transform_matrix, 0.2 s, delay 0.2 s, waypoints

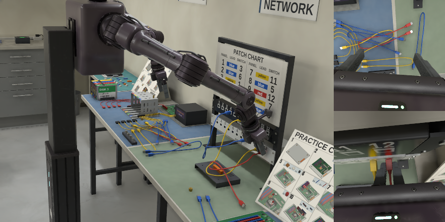R 616 -394 158, 49 -1 -87, -1 -100 0, 13. L 442 198 259, 25 -5 -97, -18 -98 0, 110. Base. Camera -386 -1568 805, 41 86 -31, 91 -42 4
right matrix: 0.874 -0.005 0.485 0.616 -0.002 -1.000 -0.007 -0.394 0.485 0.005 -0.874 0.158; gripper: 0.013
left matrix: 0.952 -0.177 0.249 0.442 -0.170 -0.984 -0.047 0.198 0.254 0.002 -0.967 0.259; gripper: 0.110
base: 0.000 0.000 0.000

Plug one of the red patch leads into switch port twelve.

right matrix: 0.859 -0.010 0.511 0.620 -0.009 -1.000 -0.004 -0.395 0.511 -0.001 -0.859 0.158; gripper: 0.000
left matrix: 0.954 -0.177 0.242 0.445 -0.170 -0.984 -0.049 0.197 0.247 0.005 -0.969 0.258
